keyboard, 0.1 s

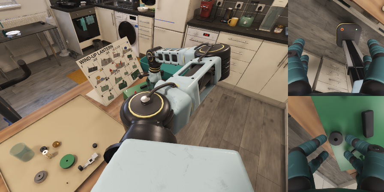R 55 526 601, 0 100 0, -31 0 95, 33, tips 19 -24 131, 19 24 131, -19 24 131, -19 -24 131. L -303 280 -275, 0 100 0, 12 0 99, 112, tips 19 66 131, 19 -66 131, -19 -66 131, -19 66 131. Base. Head -83 44. Camera 624, 0 69 72, 100 0 0

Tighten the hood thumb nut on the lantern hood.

R> e1 x21 thumb 0 6 0 index 0 -6 0 middle 0 -6 0 ring 0 6 0
